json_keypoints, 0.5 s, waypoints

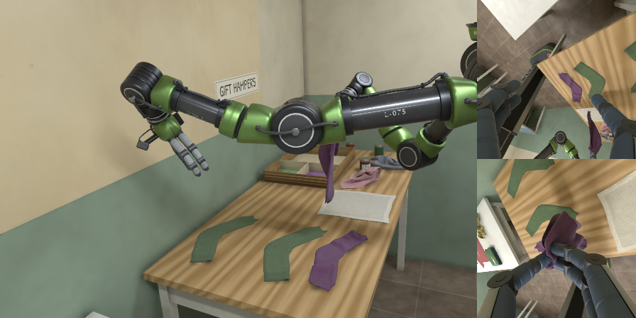R 548 -315 1142, 16 44 -88, -30 -83 -47, 0, tips 0 -14 142, 12 0 144, -12 -1 146. L 716 329 1217, -42 -21 -88, 76 -62 -21, 100, tips 0 59 145, 12 -58 147, -12 -58 147. Base. Camera 163 1040 1500, 49 -82 -29, -87 -49 -8
{"right": {"points": [528.8, -367.8, 1248.0, 550.9, -306.7, 1146.7, 544.9, -323.4, 1137.3], "thumb": [0.0, -14.4, 142.4], "index": [11.5, -0.2, 144.5], "middle": [-11.5, -1.0, 146.0]}, "left": {"points": [766.7, 354.3, 1323.4, 761.6, 292.2, 1204.6, 671.1, 366.1, 1230.2], "thumb": [0.0, 58.8, 145.4], "index": [11.5, -57.8, 146.7], "middle": [-11.5, -58.1, 146.8]}, "base": [0.0, 0.0, 0.000]}

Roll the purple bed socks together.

{"right": {"points": [521.1, -267.5, 1235.6, 536.6, -202.1, 1135.6, 532.5, -219.1, 1125.9], "thumb": [0.0, 3.0, 134.5], "index": [11.5, -14.3, 136.6], "middle": [-11.5, -17.6, 135.9]}, "left": {"points": [766.8, 354.3, 1323.3, 761.9, 291.9, 1204.6, 670.9, 366.2, 1230.2], "thumb": [0.0, 59.2, 145.2], "index": [11.5, -57.6, 146.6], "middle": [-11.5, -58.5, 146.8]}, "base": [0.0, 0.1, 0.000]}
